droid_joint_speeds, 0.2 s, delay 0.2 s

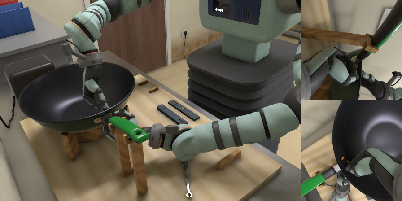R joints 72 36 -56 76 107 -83 152, 576 -17 1018, 1 89 -46, 26 -45 -86, 0, tips 10 41 102, 17 37 103, 3 42 105. L joints 48 29 -66 70 -115 -38 -26, 576 -4 1005, 16 -73 67, -83 26 49, 1, tips 14 -29 90, 15 -49 92, 6 -37 55. Torso joints 300. Base. Camera 832 484 1397, -52 -65 -56, -75 66 -7

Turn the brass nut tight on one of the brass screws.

[0.00, 0.00, 0.00, -0.01, 0.00, 0.00, -0.01, 1.00, 0.000, 0.000, 0.000, 0.000, 0.000, 0.000, 0.000, 0.000, 0.000, 0.70, 0.48, -0.75, 0.43, 0.18, 0.57, 1.64, 0.92, 0.000, 0.000, 0.000, 0.000, 0.000, 0.000, 0.000, 0.000, 0.016, 0.000, 0.000, 0.000, 0.00]
